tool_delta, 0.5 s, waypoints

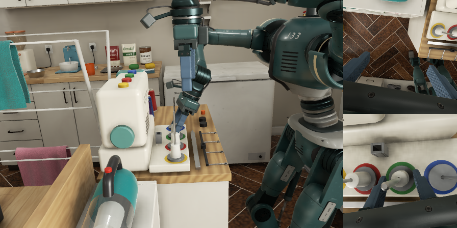R -6 408 1018, -46 88 -8, -17 0 99, 49. L 32 151 663, 0 100 0, 14 0 99, 110. Base. Camera 480, -2 33 94, 100 5 0

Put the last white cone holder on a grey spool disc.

R555516391500499500500 L500500500 B500500500
